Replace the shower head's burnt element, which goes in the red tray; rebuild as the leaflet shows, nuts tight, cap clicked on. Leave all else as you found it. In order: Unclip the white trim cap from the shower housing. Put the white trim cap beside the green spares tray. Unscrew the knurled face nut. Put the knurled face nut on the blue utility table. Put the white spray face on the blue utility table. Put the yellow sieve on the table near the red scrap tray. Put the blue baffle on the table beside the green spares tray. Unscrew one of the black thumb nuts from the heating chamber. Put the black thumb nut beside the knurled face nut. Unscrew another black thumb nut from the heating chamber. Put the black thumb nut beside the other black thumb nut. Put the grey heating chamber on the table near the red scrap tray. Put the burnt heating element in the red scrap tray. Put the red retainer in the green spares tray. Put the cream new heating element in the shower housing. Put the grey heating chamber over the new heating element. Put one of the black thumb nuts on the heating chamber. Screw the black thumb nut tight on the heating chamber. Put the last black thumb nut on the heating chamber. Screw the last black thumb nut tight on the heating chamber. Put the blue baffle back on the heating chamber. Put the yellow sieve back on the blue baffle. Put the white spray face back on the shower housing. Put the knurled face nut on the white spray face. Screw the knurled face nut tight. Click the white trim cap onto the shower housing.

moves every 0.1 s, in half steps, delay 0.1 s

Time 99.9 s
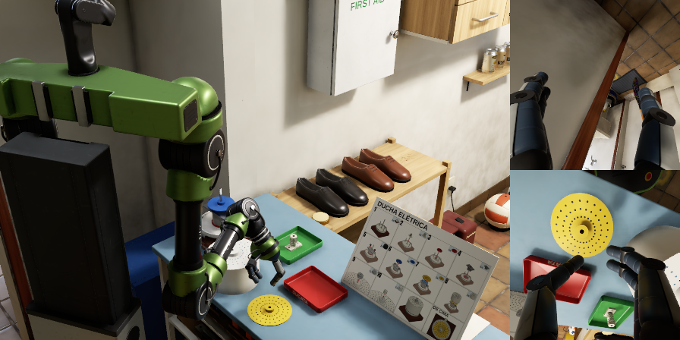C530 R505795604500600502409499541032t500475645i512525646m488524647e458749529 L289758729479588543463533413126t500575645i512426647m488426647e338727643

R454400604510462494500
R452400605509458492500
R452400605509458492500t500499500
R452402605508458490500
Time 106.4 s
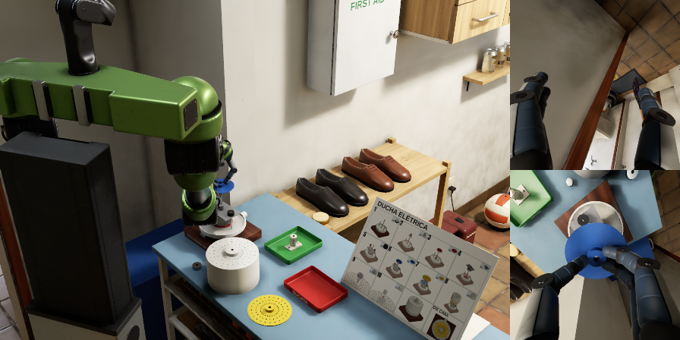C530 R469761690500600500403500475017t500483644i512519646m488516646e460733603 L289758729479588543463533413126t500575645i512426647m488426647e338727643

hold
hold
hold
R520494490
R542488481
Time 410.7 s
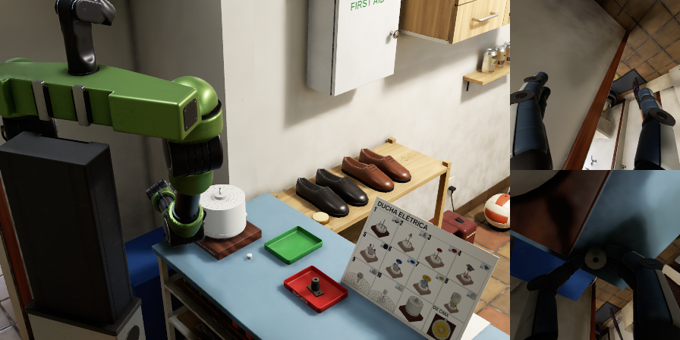C530 R427816685505600499478500402029t500477645i512522647m488522647e450740590 L289758729479588543463533413126t500575645i512426647m488426647e338727643

Rt500499500i500495500m500494500
Rt500503499i500497499m500497499
Rt500508498i500495498m500495498
R502500499t500513496i500494497m500494497
hold
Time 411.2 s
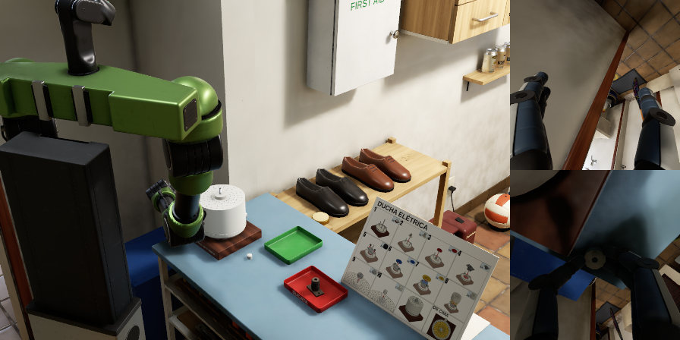C530 R427816685505600498478500402023t500478645i512519647m488518647e450740590 L289758729479588543463533413126t500575645i512426647m488426647e338727643

R502498499t500511496i500492497m500491497
R501496497
R501494497
hold
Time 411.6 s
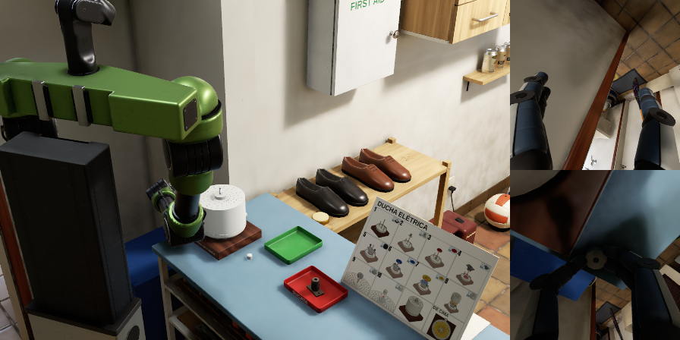C530 R427816685505600498478500402022t500480645i512519646m488519647e450740590 L289758729479588543463533413126t500575645i512426647m488426647e338727643

R501494497
R502494496
R502490496
R502486496
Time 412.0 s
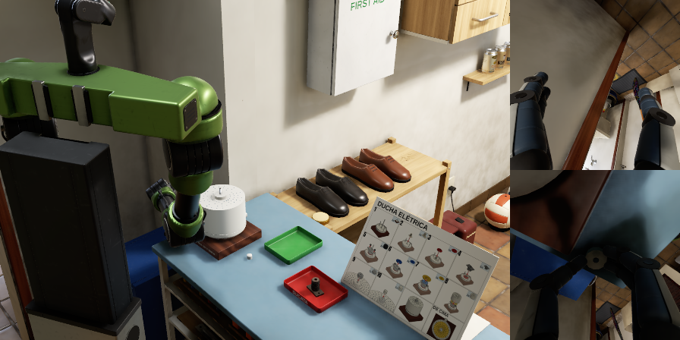C530 R427815685505600499478500402022t500480645i512519646m488519647e450740590 L289758729479588543463533413126t500575645i512426647m488426647e338727643

R501474497
R501460497
R501446497
R501442497
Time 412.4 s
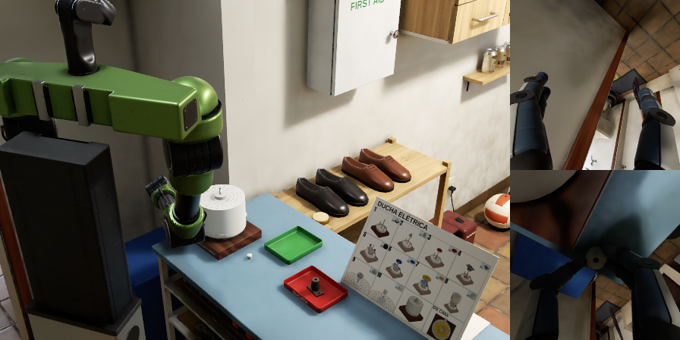C530 R427811685505600499478500402022t500480645i512519646m488519647e450740589 L289758729479588543463533413126t500575645i512426647m488426647e338727643

R501456497
R501474497
hold
hold
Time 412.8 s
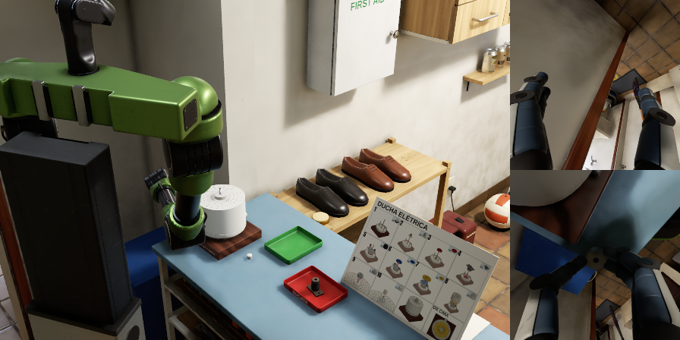C530 R427805685505600499478500402022t500480645i512519646m488519647e451741588 L289758729479588543463533413126t500575645i512426647m488426647e338727643

hold
R502480499
R501458497
R501424497500502500500
R502396496
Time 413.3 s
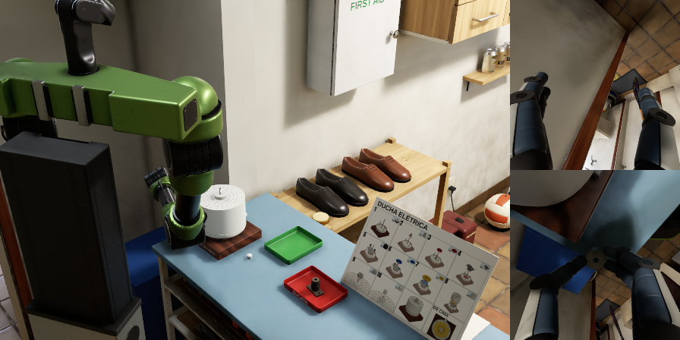C530 R427803685505600499478500402022t500480645i512519646m488519647e451741588 L289758729479588543463533413126t500575645i512426647m488426647e338727643

R502374496500504500500
R502362496500504500500
R508356498500506500500
R518356498500506500500
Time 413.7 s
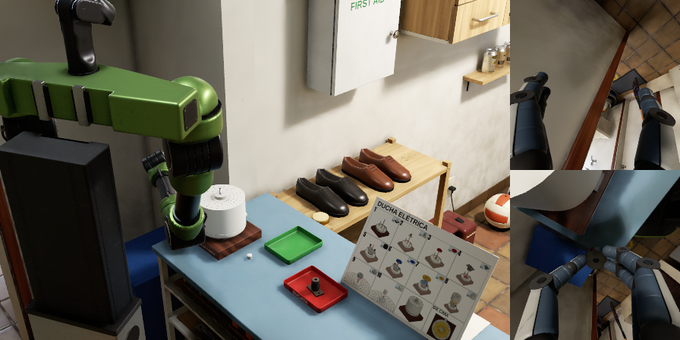C530 R427786685505600499476500403022t500480645i512519646m488519647e451741588 L289758729479588543463533413126t500575645i512426647m488426647e338727643

R542366503498508501500
R569382505
R599408507497506499500
R621432510500506500500
